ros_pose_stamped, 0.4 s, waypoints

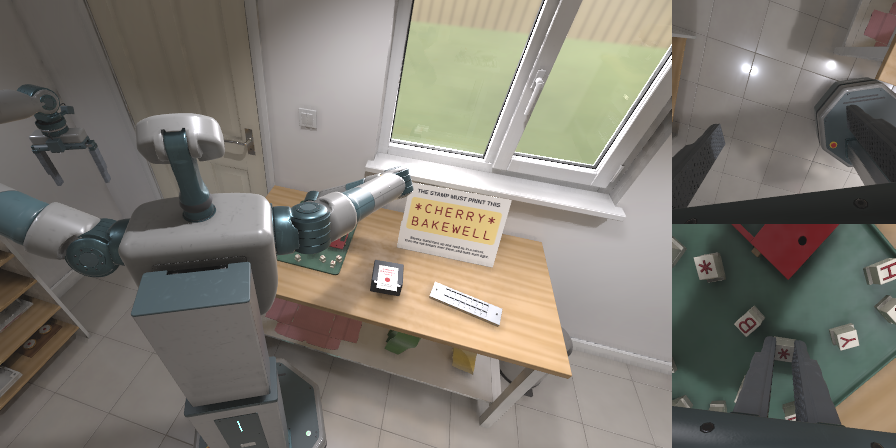R 472 -300 31, 0 0 -100, -99 -15 0, 18. L 475 440 456, 0 0 -100, 0 -100 0, 128. Base. Camera -543 -174 1112, 72 -16 -67, -18 -98 4
right_pose: {position: {x: 0.4723, y: -0.3003, z: 0.0305}, orientation: {x: 0.757, y: -0.653, z: 0.003, w: 0.000}}
right_gripper: {position: 0.0178}
left_pose: {position: {x: 0.4750, y: 0.4403, z: 0.4562}, orientation: {x: 1.000, y: 0.000, z: -0.001, w: 0.001}}
left_gripper: {position: 0.1280}
base: {forward: 0.0000, left: 0.0000, turn_left: 0.000}

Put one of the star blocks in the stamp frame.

right_pose: {position: {x: 0.4700, y: -0.3035, z: 0.0563}, orientation: {x: 0.757, y: -0.653, z: 0.003, w: 0.001}}
right_gripper: {position: 0.0000}
left_pose: {position: {x: 0.4749, y: 0.4404, z: 0.4562}, orientation: {x: 1.000, y: 0.000, z: 0.000, w: 0.000}}
